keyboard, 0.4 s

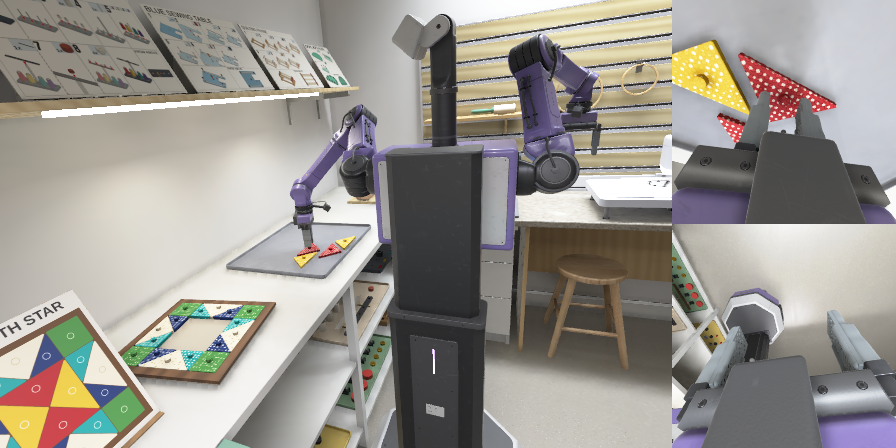R 749 241 1210, 0 100 0, 92 0 -40, 94. L -164 521 1368, 0 100 0, 8 0 100, 32. Base. Camera 564, -3 32 95, 99 11 0

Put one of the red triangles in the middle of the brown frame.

L> f6
